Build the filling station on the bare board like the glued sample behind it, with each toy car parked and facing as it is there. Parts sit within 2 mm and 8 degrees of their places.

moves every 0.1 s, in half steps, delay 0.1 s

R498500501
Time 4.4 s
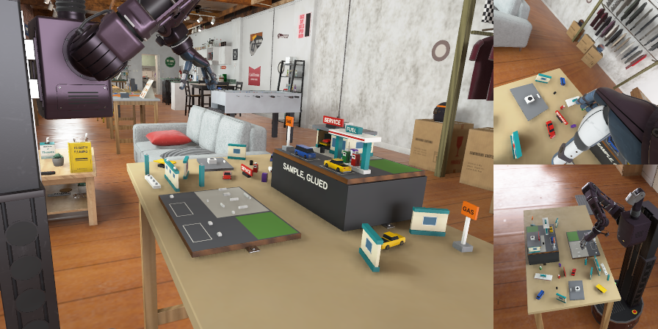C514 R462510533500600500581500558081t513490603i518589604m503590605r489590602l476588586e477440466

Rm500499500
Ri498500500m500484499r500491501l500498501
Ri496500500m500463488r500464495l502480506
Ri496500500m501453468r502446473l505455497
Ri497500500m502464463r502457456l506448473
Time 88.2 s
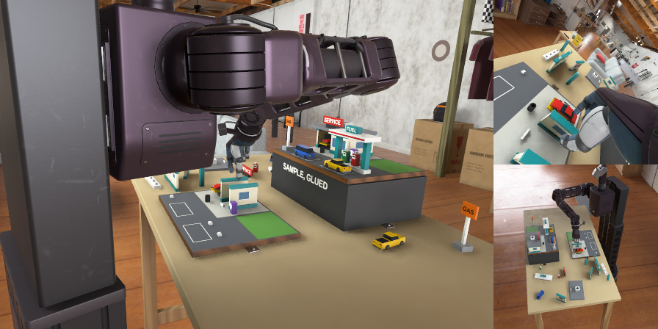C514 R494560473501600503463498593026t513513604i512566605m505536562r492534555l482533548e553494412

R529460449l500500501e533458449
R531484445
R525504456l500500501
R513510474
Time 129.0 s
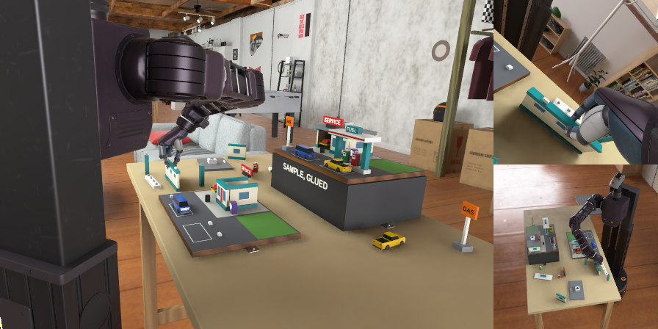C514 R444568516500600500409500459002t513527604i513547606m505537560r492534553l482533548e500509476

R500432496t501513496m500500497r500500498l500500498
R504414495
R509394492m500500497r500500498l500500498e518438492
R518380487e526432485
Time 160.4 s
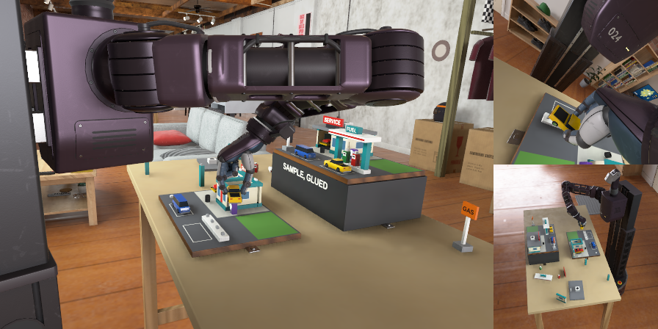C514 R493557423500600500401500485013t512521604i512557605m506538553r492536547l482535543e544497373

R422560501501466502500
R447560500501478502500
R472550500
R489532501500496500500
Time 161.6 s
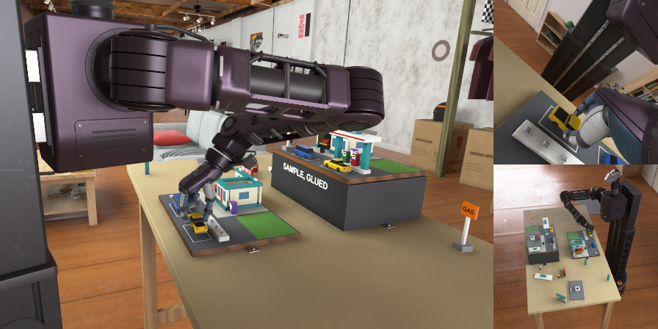C514 R476573423500600500408500461013t512521604i512557605m506538553r492536547l482535543e542508393

hold
hold
hold
hold
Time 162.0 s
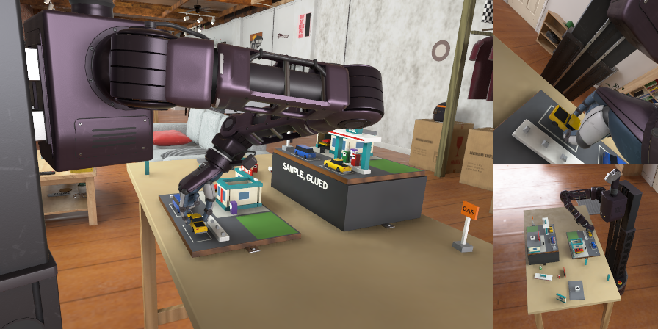C514 R476574423500600500408500461013t512521604i512557605m506538553r492536547l482535543e542508393

hold
R498500501
R501504502493496504500
R501508502488494507500
R501510502490494506500
R498510501
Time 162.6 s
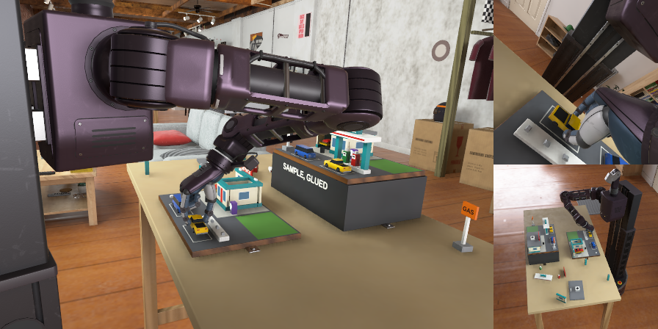C514 R476574423498600496409496459013t512521604i512557605m506538553r492536547l482535543e541509394

R498510501
R498508501
R498504501
hold
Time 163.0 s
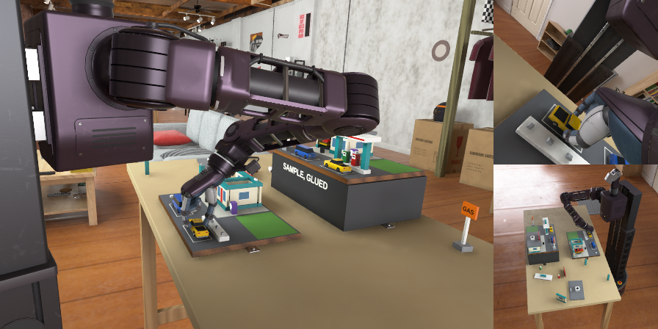C514 R477576423497600494409495458013t512521604i512557605m506538553r492536547l482535543e541511395

hold
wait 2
R498502501
hold
hold
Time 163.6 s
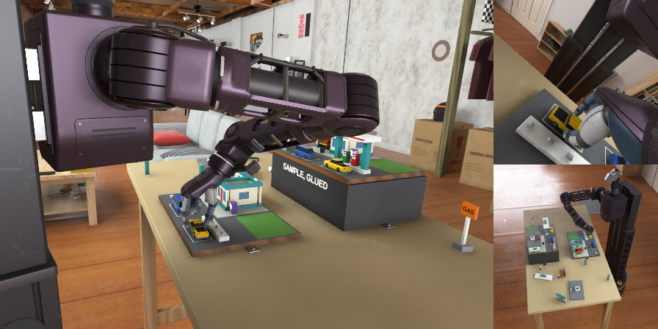C514 R477576423497600494409495458013t512521604i512557605m506538553r492536547l482535543e541511395

R498502501
hold
Rt500517495i503482494
hold
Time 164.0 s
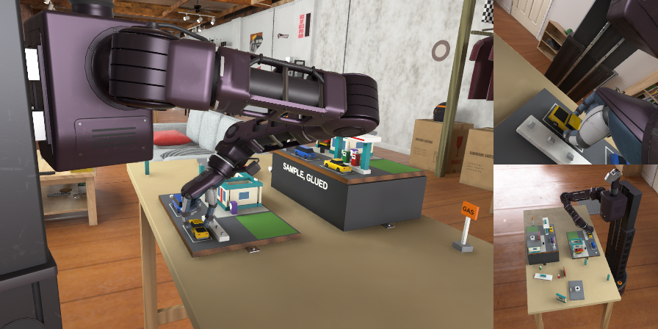C514 R477577423497600494409495458013t512521604i512557605m506538553r492536547l482535543e541511395

hold
R498500501
R498498501
R497496502
R496498500498502501500
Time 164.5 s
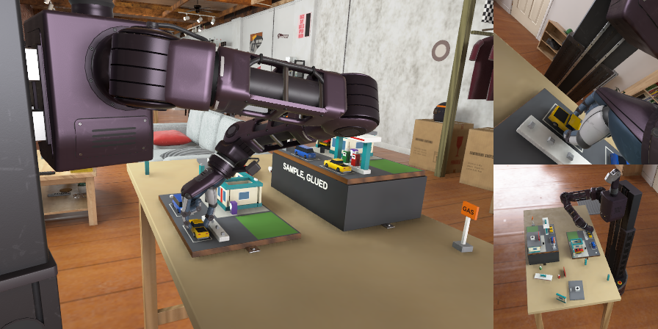C514 R477576423497600494409495458013t511521604i512557605m506538553r492536547l482535543e541511395

hold
R496502500
R498502501
R498504501
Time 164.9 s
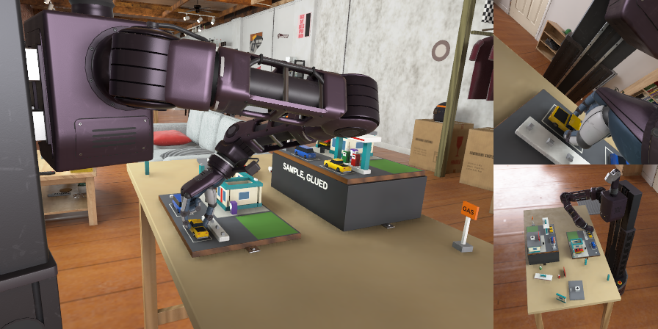C514 R476577423496600494409494459013t511521604i512557605m506538553r492536547l482535543e541511394

R498502501
hold
hold
Rt503517495
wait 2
Rt501509498i501491498
Rt499500500i500499500
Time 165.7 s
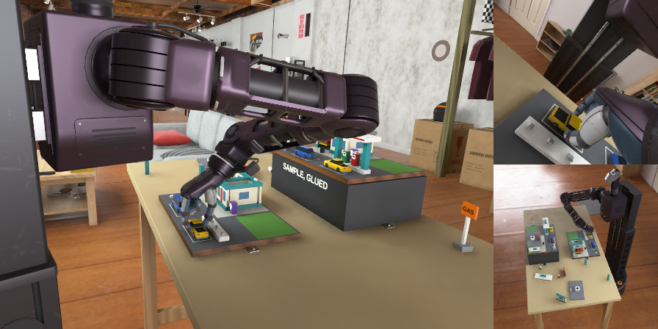C514 R476577423496600494409494459013t511521604i512557605m506538553r492536547l482535543e541511395

Rt500498500i500502500
Rt500496500i500504500
hold
hold
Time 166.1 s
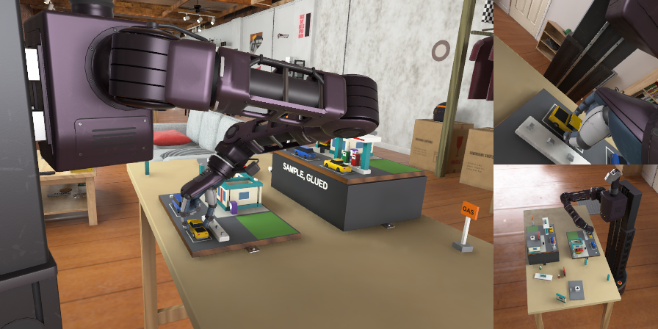C514 R476577423496600494409494459017t511519604i512560605m506538553r492536547l482535543e541511395

Rm500499503r500500501l500500501
hold
R498492501
R498476501r500500501l500500501
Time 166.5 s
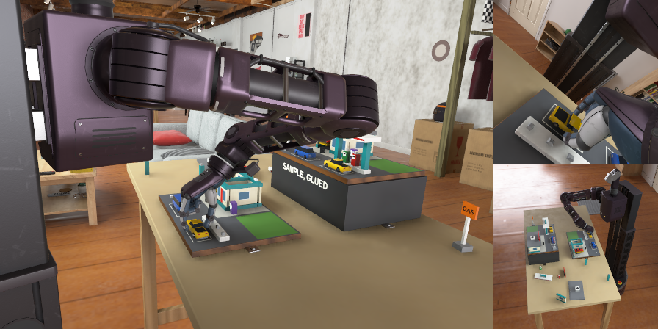C514 R476577423496600494409494459019t511517604i512562605m506537556r492536548l482535544e541511395

R498460501t501500500m500500502r500500501
R498452504m500500504r500497503l501498503e504464500
R501446511498506501500t501500500m500500505r500498504l500499503
R508438523498514501500r500499502
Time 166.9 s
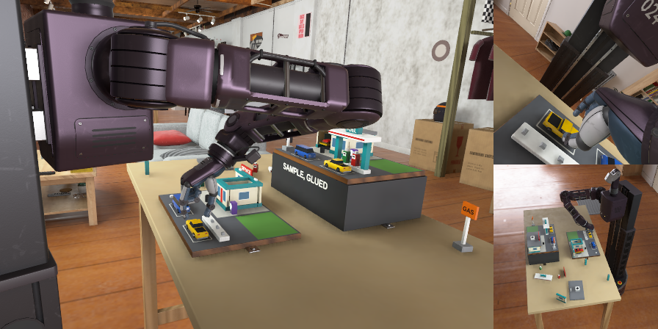C514 R476569424496600494409494459019t512517604i512562605m506536559r492534550l482534546e541508394

R516438539500528500500t501500500m499500503r500500502l500500501
R524444555500540500500r500500502l500500501
R529458567500550500500r500499502
R531470574500554500500r500500502l500500501e504478486
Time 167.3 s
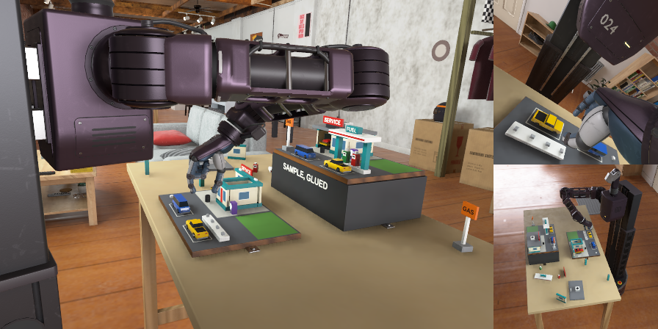C514 R480558431495600494403494478019t512517604i512562606m505536562r492534553l481533548e542501392

R532480576500556500500r500500502l501499502e502480492
R533486578500558500500
R535494577500556500500l501500501
R535496577502556499500l500500501
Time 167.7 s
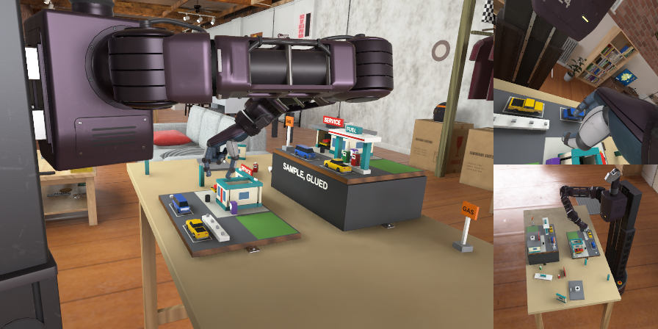C514 R487554446493600496401493516019t513517604i512562606m505536562r492533555l482532550e543497390

R533498578502556499500e497490511
R533500578502556499500e493482520
R533500578500556500500
R533500578499556498500
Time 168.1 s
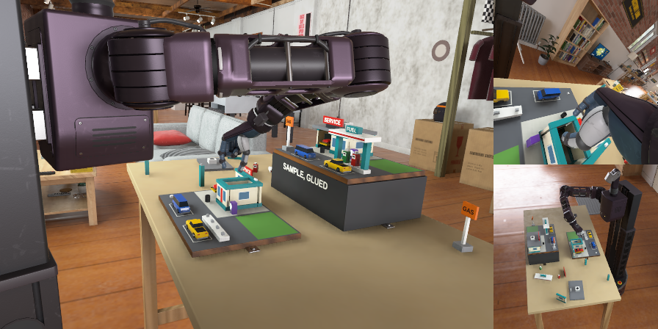C514 R494554461492600499414493550019t513517604i512562606m505536562r492533555l482533550e542495392

R533498578501556497500
R532502576502556499500
R532502576502554499500
R530504573502550499500e477464548
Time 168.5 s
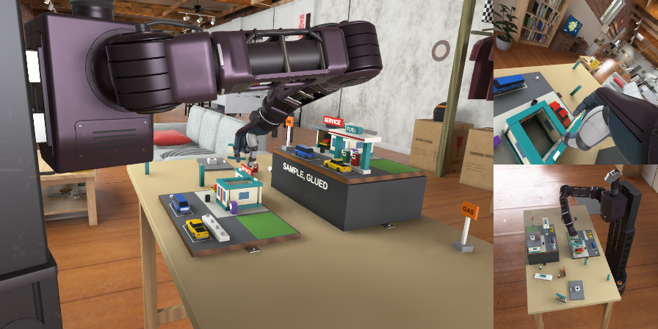C514 R501554476492600502438494578019t513517604i512562606m505536562r492533555l482533550e540491398

R526506566502538499500e477472545
R522510554502524499500
R515510538499512498500
hold
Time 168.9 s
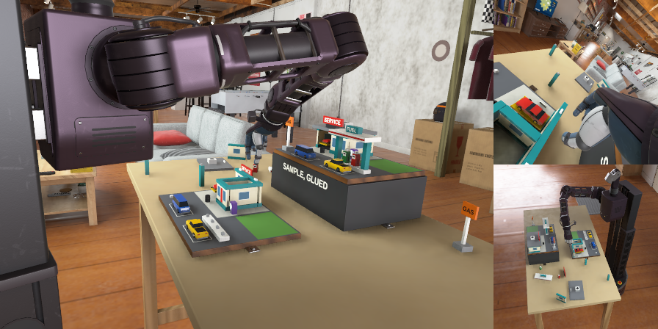C514 R506556488493600504458493590019t513517604i512562606m505536562r492533555l482533550e536487406

hold
R497500499
hold
hold
B502505500
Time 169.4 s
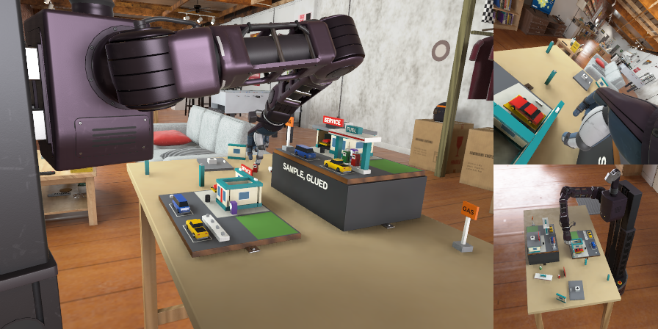C514 R507556489493600504459494591019t513517604i512562606m505536562r492533555l482533550e535488408

B505514500
B509525500
B513534500
B517543500
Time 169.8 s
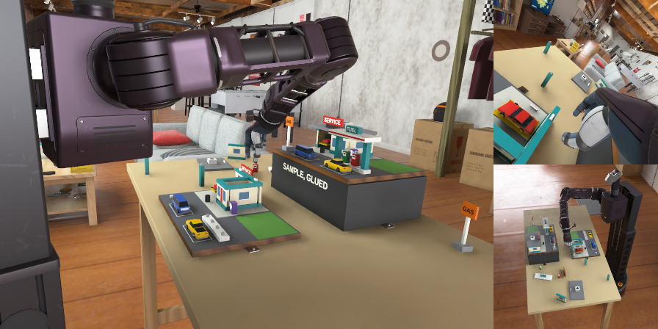C514 R505556496493600504459494591019t513517604i512562606m505536562r492533555l482533550e533488414

B520550500
B522556500
B523560500
B524564500
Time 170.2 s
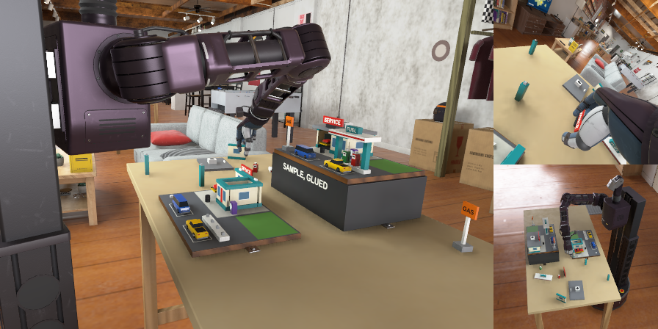C514 R498556518493600504459494591019t513517604i512562606m505536562r492533555l482533550e527488434

B525565500
B525565500
B524563500
B522559500
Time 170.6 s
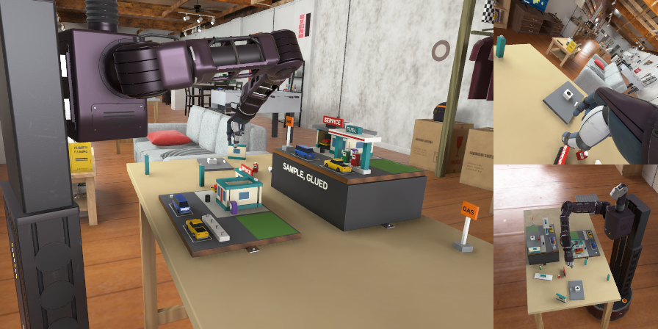C514 R489556547493600503459494591019t513517604i512562606m505536562r492533555l482533550e519488462

B521554500
B518547500
B515540500
B512531500
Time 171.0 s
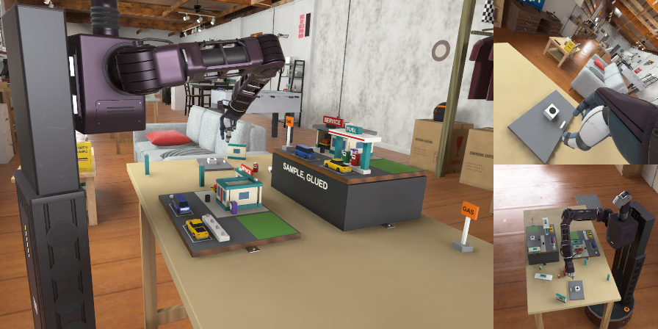C514 R482556569493600503459494591019t513517604i512562606m505536562r492533555l482533550e511488485

B509522500
B504511500
hold
hold
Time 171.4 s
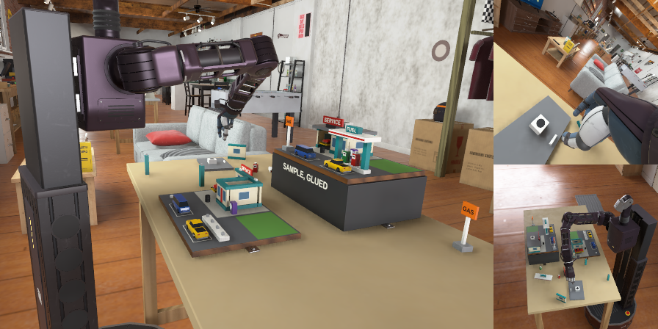C514 R480556577493600503459494591019t513517604i512562606m505536562r492533555l482533550e508488495

hold
hold
hold
R497500502
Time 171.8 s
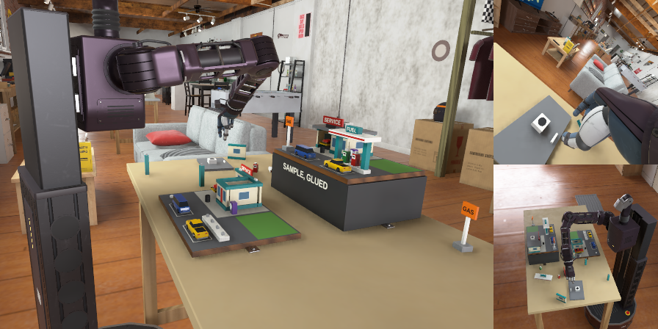C514 R480556576493600504459494591019t513517604i512562606m505536562r492533555l482533550e508488495

hold
hold
R505492518498506501500
R514488536498514504500
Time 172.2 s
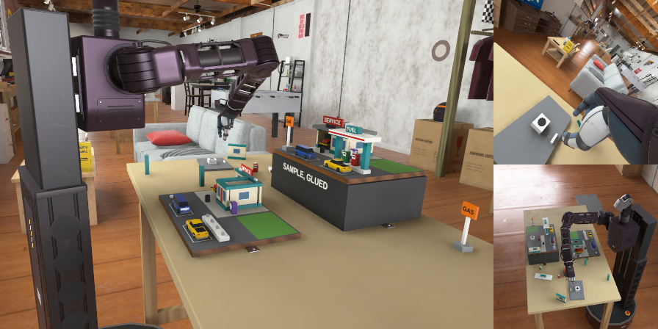C514 R480556576493600504459494591019t513517604i512562606m505536562r492533555l482533550e508488495

R521488548495526507500
R523494552493534508500
R524496553494540510500
R524498553494542510500
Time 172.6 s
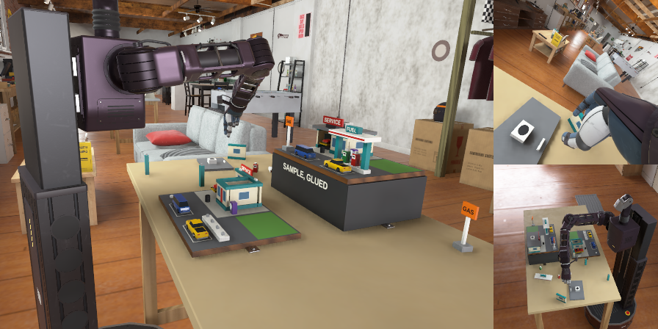C514 R484555585489599501476496597019t513517604i512562606m505536562r492533555l482533550e505489500

R525498552495544512500
R525500552495542512500
R523500552498540513500
R521502548500538512500
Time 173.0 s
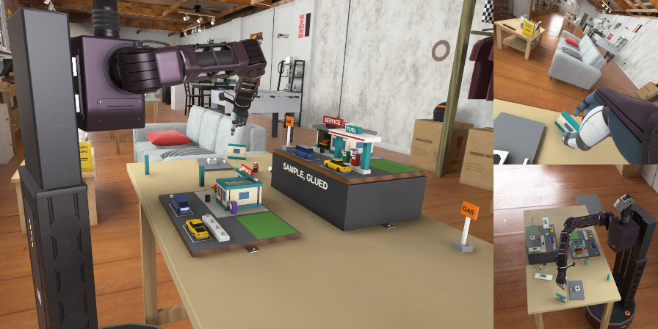C514 R489555595481598502504499600019t513517604i512562606m505536562r492533555l482533550e500489508

R518506540500532509500
R513510532499522505500
R510508522499512503500
R504504511501506502500
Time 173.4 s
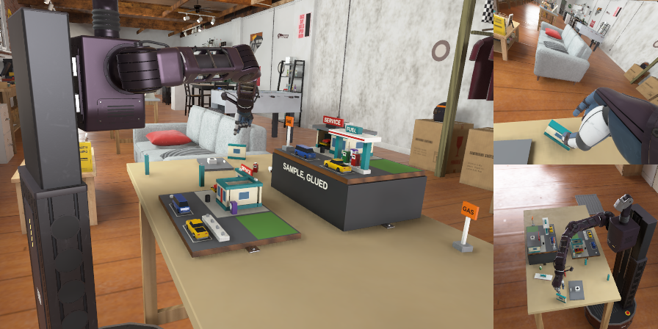C514 R493556603475597505523501597019t513517604i512562606m505536562r492533555l482533550e495493514

R500502504
hold
hold
hold
R498524497e507530496
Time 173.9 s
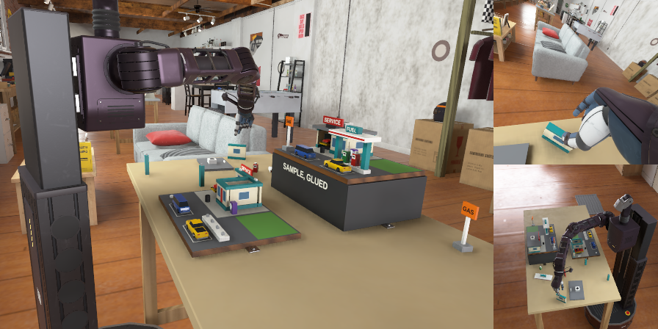C514 R493556604475597506525500597019t513517604i512562606m505536562r492533555l482533550e494494515

R498546497499498498500e505546497
R500556496
R499546498502498499500
R496532498
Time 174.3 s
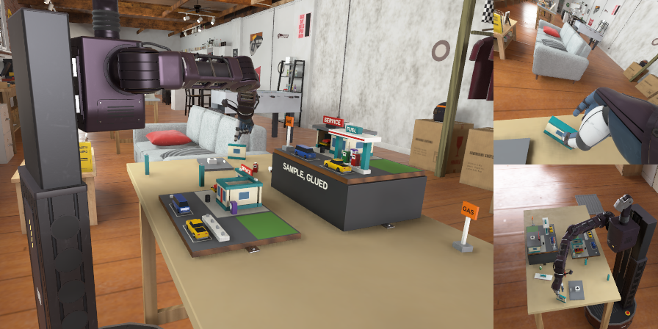C514 R493563604475597506524500597019t513517604i512562606m505536562r492533555l482533550e495501515

R496522498
R497512499
R498506501e499514498
Re500512500
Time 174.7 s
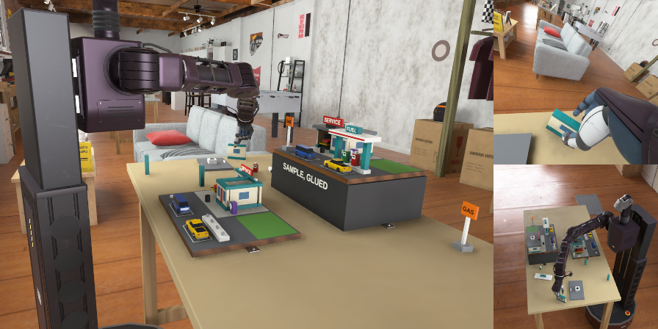C514 R493568603475597506523500597019t513517604i512562606m505536562r492533555l482533550e495505515

hold
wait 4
R499498498
hold
hold
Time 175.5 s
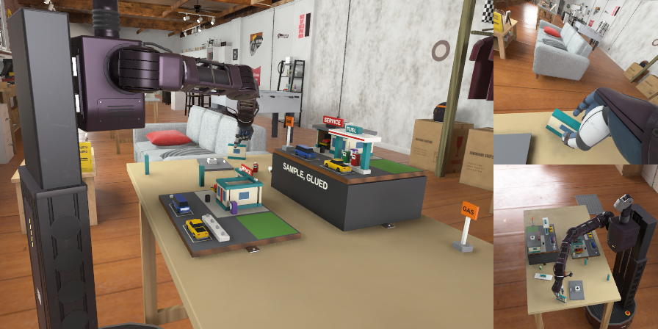C514 R493569603475597506523500597019t513517604i512562606m505536562r492533555l482533550e495506515

R497500499
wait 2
Rt500504500i500494500
hold
Ri500494500
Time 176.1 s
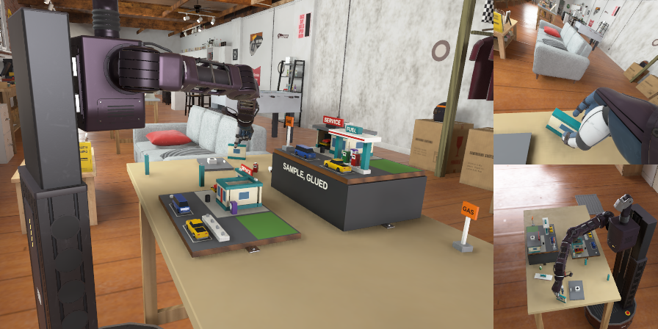C514 R493569603475597506523500597017t513519604i512560606m505536562r492533555l482533550e495506514

Rt500503501i501494500
Rt500503501i501494500
Rt500504500i501494500
Rt500506500i500494500
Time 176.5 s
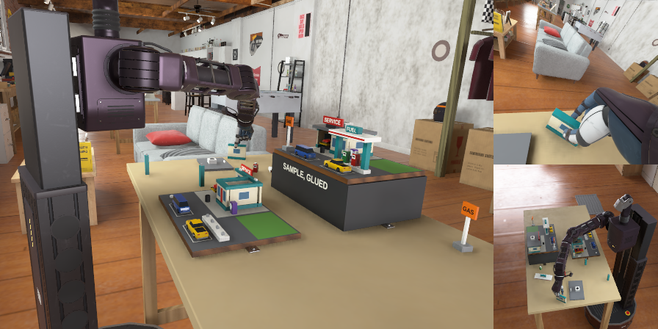C514 R493569603475597506523500597009t513522605i513552606m505536562r492533555l482533550e495506514

Rt500506500i500494500
Rt500506500i501494500
Rt500503499i501496499
Rt500507498i501492497m500500499r500500499l500500499
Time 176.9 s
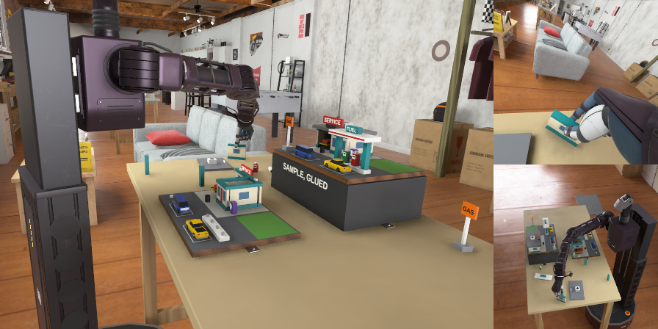C514 R493569603475597506523499597003t513527605i514549607m505536562r492533555l482533550e495506514

Rt501511496i502487495m501500497r500500497l501500498
R499490498t502515495i502489495
R499472498i502491496m500500497l501500498
R499446498t502515495i501492496m500500497r500500498l501500498
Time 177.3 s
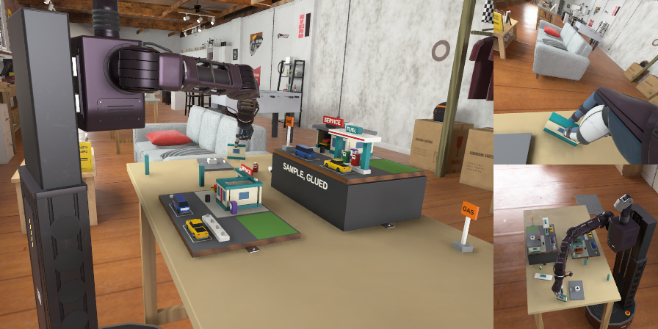C514 R493568603475597506523500597003t512525605i515544606m506536560r492533553l483533548e495506514

R496426498500498500500i501492496r500500498
R496406493500496500500i500492496m500500497r500500498l500500498
R495388487498492501500i501492496r500500498l500500498
R497376474498488501500i501492496m500500497r500500498e519430469
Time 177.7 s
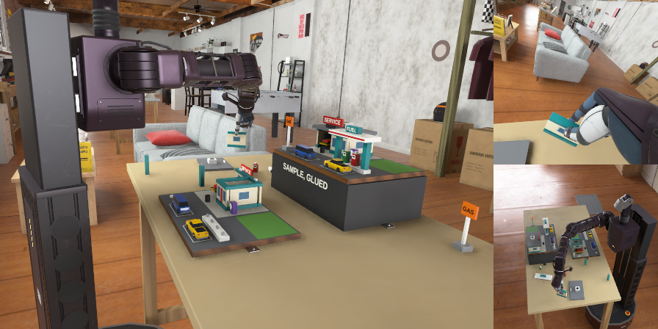C514 R493553602475597506522500598003t512525605i514544606m505536556r492533551l483533546e497498512

R493372460500484500500t503515496i502492496r500500498l500500498e523426459
R494380441500482500500i501492496r500501498e529428442
R492392422500480500500i501492496m500501499l500501499
R490414402500480500500i501492496m500501499
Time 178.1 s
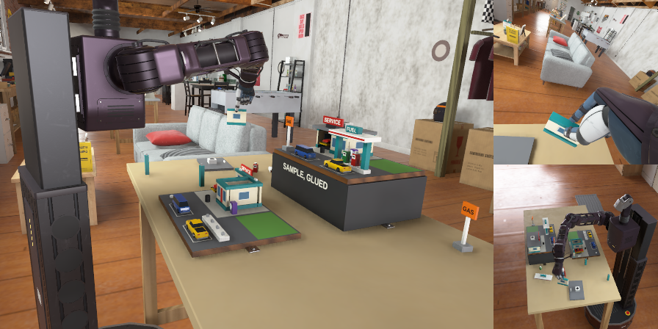C514 R493530594475597503512500599003t513525605i514544606m505536554r492534548l482533544e501484504

R489438384498480501500i501493496r499501499
R488462371498478501500
R488484366498478501500t502516495i502491495l500501499e536490381
R487494365498478501500t501513496i502488495r500501499e529498377
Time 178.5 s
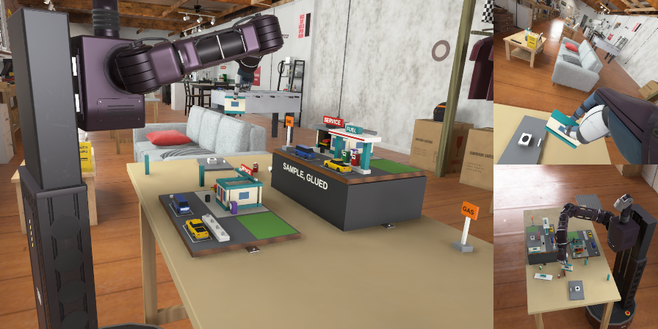C514 R491519572475597500498499600002t513527605i513547606m505537553r491535548l482534544e509476485

R486500366498480501500e521506380
R486500366498480501500e516516378
R486502366498480501500e507522379
R487500365498478501500e498528379
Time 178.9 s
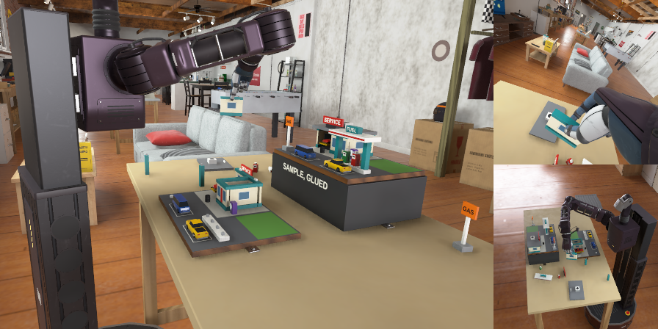C514 R489518546475597497485499599002t513528604i513548606m505537553r492535547l482535543e514477462

R487502365498478501500e489532380
R487504365498478501500e479534378
R487508365498480501500
R487520369498480501500
